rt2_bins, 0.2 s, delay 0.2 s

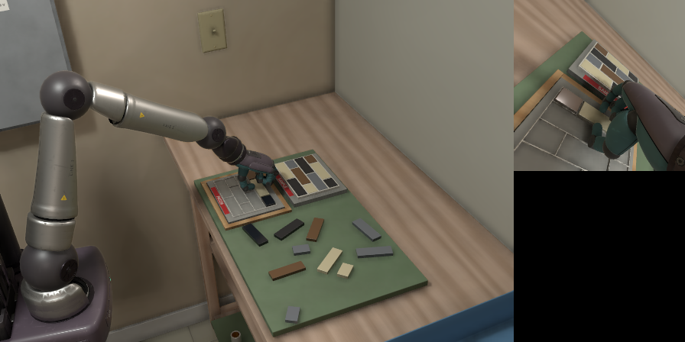R 554 244 32, 1 -1 -100, 99 16 1, 11, tips 17 29 107, 18 64 108, 6 45 63, -10 43 56, -22 42 51. Base. Camera 344 -1052 969, 13 82 -56, 98 -20 -7

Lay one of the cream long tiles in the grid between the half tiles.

0 128 128 129 128 128 128 215 128 123 130 128 132 129 128 128 128 128 128 128 128 128 128 128 128 128
